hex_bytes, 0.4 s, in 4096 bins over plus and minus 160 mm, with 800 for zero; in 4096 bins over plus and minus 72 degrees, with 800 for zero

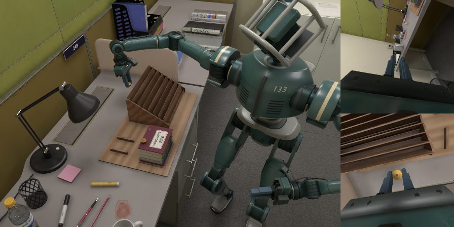R -235 865 1204, 17 98 -5, -29 0 -96, 25. L 293 917 572, -100 8 -2, 8 100 0, 13. Base. Camera 1047, -1 67 74, 100 2 0

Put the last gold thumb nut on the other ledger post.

A0BA727CA7FF80E7F5FF8800800800800800800E11800800800
